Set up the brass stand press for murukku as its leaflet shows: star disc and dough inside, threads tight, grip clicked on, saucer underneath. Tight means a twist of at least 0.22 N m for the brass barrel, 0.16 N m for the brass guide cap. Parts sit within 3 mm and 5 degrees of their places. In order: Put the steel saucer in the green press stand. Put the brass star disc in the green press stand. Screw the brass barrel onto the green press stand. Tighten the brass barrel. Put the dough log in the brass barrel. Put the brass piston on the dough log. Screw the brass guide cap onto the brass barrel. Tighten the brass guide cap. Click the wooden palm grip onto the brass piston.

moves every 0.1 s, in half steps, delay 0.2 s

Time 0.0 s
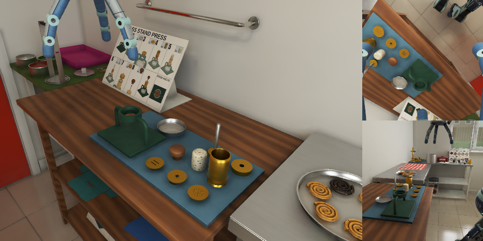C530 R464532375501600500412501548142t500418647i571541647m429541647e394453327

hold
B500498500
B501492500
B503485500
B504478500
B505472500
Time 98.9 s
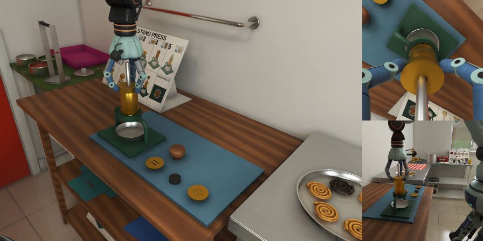C530 R466577437500600500426500567054t500464646i530517646m470517646e440474365

R500500500498602499500
R500500500500604500500
R500498500500602500500
R500498500500602500500
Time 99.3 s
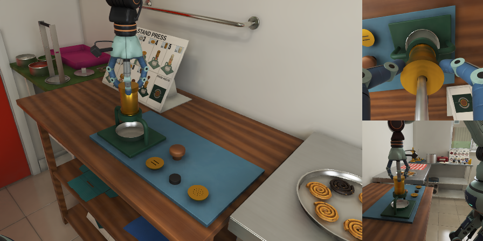C530 R466577437500600500504500600054t500464646i530517646m470517646e440474365

R500500500499600502500
R500498500499602502500
R500498500498602499500
R498500499498602499500
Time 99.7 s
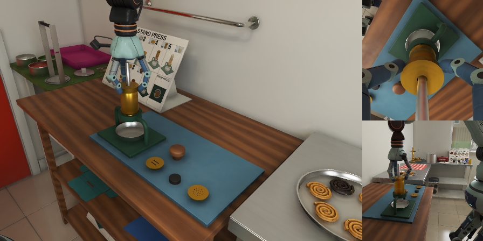C530 R466577437500600500566500575054t500464646i530517646m470517646e440474365

R498498499500602500500
R500498500500602500500
R499498502500604500500
R499498502500602500500
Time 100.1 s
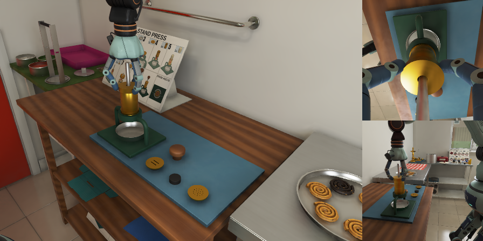C530 R466577437500600500600500507054t500464646i530517646m470518646e440474365

R499500502499602502500m510489496
R500500500500596500500t500509498i486498497m509486496
R500500500500562500500i485502497
R498498499500522500500m507482496
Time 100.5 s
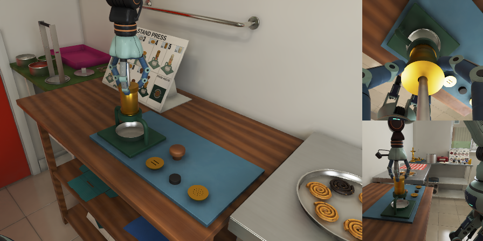C530 R466577437500600500577500437054t500465646i533512646m472523646e440474365

Ri486503497
hold
Rt500507498i491499498m507489497
Rt500502499i497500499m502495499
R499498502t500499500i501500500m499501500
R499496502t500497500i503501500m497501500
R500494500t500495500i504502500m495502500
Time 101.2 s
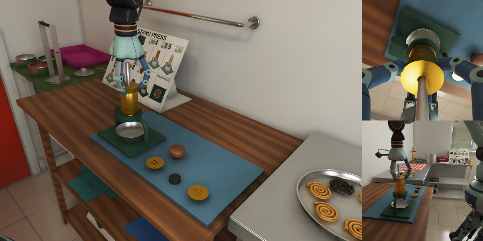C530 R466577437500600500565500424055t500464646i532514646m472523647e440474365

R500480500t500489500i509508500m488502500
R500460500t500491500i507508500m489501500
R500434500m493500500
R503414499i501503500m497499500
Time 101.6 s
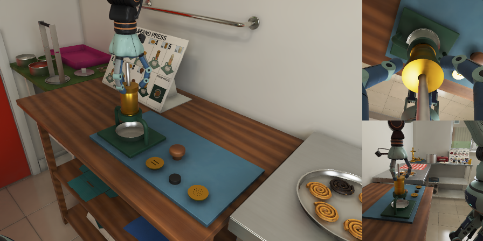C530 R466574437500600500565500424065t500459646i536516646m467525647e440474364

R509406494
R520412487m500499500
R546450472500496500500m500499500
R568492455
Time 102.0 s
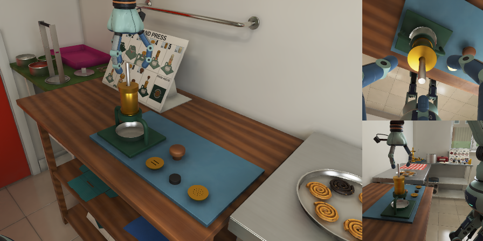C530 R467557436500600501565501424078t500453646i541523646m460524647e438469359

R574526450499496502500
R574546450497496501500
R569554454498496499500
R569558454501496498500
